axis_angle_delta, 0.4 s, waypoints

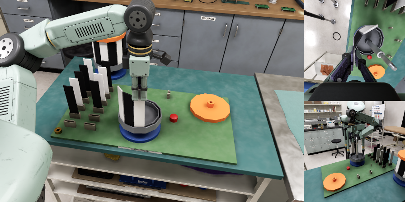R 577 -190 236, -1 1 -100, 96 29 0, 3. Base. Camera 43 -368 693, 73 19 -65, 27 -96 3

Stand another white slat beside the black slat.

position: 0.0 0.0 -2.2; rotation: -0.74 -0.18 0.65 0.1; gripper: 0.0
